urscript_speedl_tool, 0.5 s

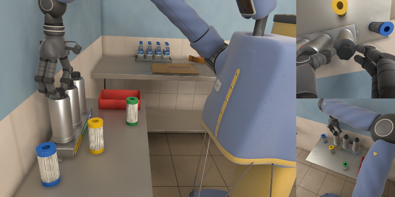R -293 269 697, -5 100 -1, -23 -2 -97, 46, tips 0 -35 176, 15 33 178, -15 33 178. Base. Camera 511, 2 39 92, 100 -5 0

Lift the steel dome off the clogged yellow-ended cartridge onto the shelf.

speedl(in_tool([0.000, 0.000, 0.000, 0.05, 0.07, 1.08]), a=5)
rq_move(225)
set_thumb([0.000, 0.017, -0.002])
set_index([0.000, -0.019, -0.001])
set_middle([0.000, -0.019, -0.001])
set_base([0.000, 0.000, 0.000])
